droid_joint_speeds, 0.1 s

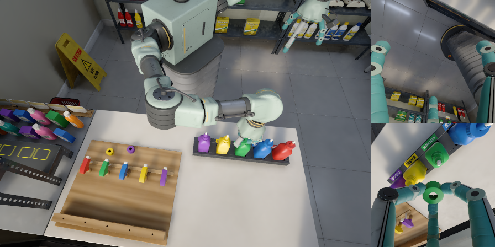R joints 106 34 -105 92 -108 100 -123, 537 -189 222, 0 0 -100, 84 -55 0, 29, tips 0 -22 145, 19 12 145, -20 11 145. L joints 127 38 -98 98 -104 125 -74, 452 201 415, 0 0 -100, 0 -100 0, 142, tips 0 82 147, 71 -41 147, -71 -41 147. Torso joints 454. Base. Camera 581 -548 879, -34 34 -88, 72 69 -1

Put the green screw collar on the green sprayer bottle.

[0.00, -0.06, -0.01, -0.07, 0.03, -0.01, -0.17, 0.90, 0.000, 0.000, 0.000, 0.000, 0.000, 0.000, 0.000, 0.000, 0.000, 0.00, 0.00, 0.00, 0.00, 0.00, 0.00, 0.00, 0.00, 0.000, 0.000, 0.000, 0.000, 0.000, 0.000, 0.000, 0.000, 0.000, 0.000, 0.000, 0.000, 0.00]
